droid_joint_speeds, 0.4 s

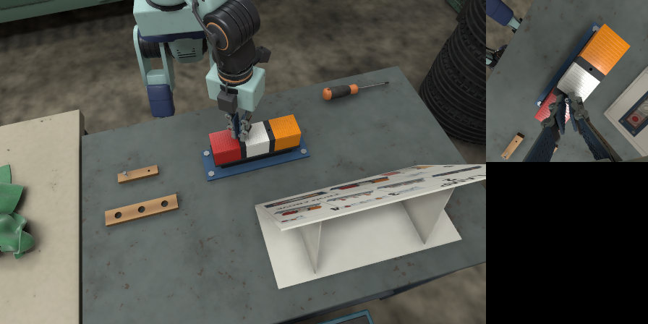R joints 15 36 43 108 -32 49 73, 476 143 117, 0 0 -100, 49 87 0, 8. Torso joints 375. Camera 908 128 720, -50 2 -86, 10 99 -4

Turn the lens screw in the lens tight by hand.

[-0.35, -0.16, -0.48, 0.01, 0.38, -0.12, 1.75, 1.00, -0.002]
